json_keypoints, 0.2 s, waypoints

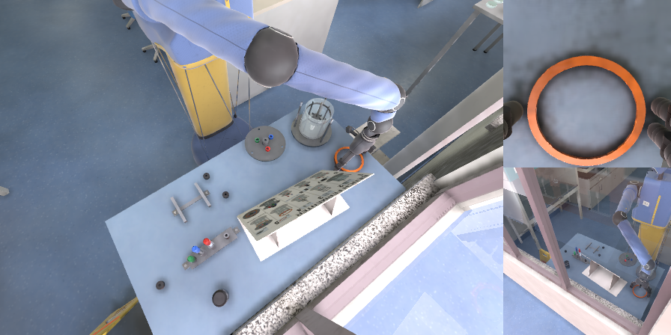R 813 254 21, 0 1 -100, -7 100 1, 139, tips 0 -82 177, 15 79 178, -15 80 178. Base. Camera 962 -373 922, -35 24 -90, 55 83 0
{"arm": {"points": [812.7, 252.5, 140.5, 818.3, 174.6, 19.7, 807.0, 333.0, 21.4], "thumb": [0.0, -81.8, 176.7], "index": [15.2, 79.3, 178.1], "middle": [-15.2, 79.7, 177.9]}, "base": [0.0, 0.0, 0.000]}

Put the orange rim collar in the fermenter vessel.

{"arm": {"points": [812.6, 251.7, 139.6, 817.8, 179.8, 18.4, 807.3, 327.5, 20.8], "thumb": [0.0, -76.6, 176.7], "index": [15.2, 74.3, 178.1], "middle": [-15.2, 73.7, 177.9]}}
